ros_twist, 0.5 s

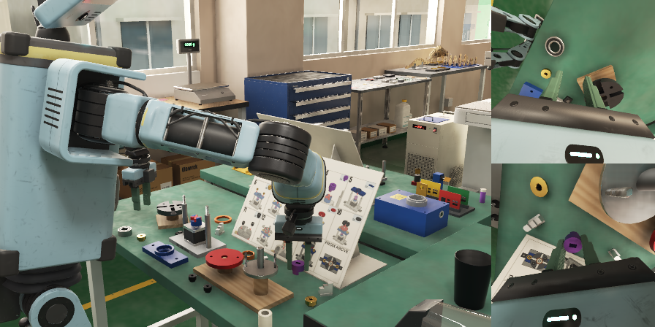R 432 -353 53, 2 2 -100, -67 74 0, 30. L 314 198 88, -1 -1 -100, 91 42 -1, 40. Base. Camera -389 -1135 643, 62 73 -28, 76 -65 -2

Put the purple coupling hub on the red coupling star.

right_twist: {linear: {x: -0.038, y: 0.231, z: 0.132}, angular: {x: 0.01, y: 0.00, z: -0.21}}
right_gripper: {position: 0.000}
left_twist: {linear: {x: 0.000, y: 0.000, z: 0.000}, angular: {x: 0.00, y: 0.00, z: 0.00}}
left_gripper: {position: 0.040}
cmd_vel: {linear: {x: 0.000, y: 0.000}, angular: {z: 0.000}}
